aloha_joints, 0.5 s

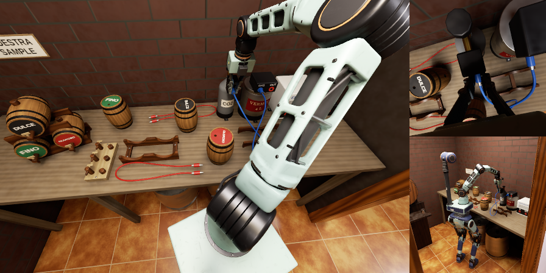R joints -108 -35 -125 93 -33 56 11, 510 -303 252, 20 -7 -98, -35 -94 0, 16. Torso joints 371. Base. Head -26 52. Camera -12 102 701, 56 -27 -78, -44 -90 0
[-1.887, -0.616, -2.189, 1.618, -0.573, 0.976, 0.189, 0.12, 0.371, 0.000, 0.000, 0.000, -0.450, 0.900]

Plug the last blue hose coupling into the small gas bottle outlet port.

[-1.887, -0.616, -2.189, 1.618, -0.572, 0.976, 0.189, 0.21, 0.371, 0.000, 0.000, 0.000, -0.448, 0.899]
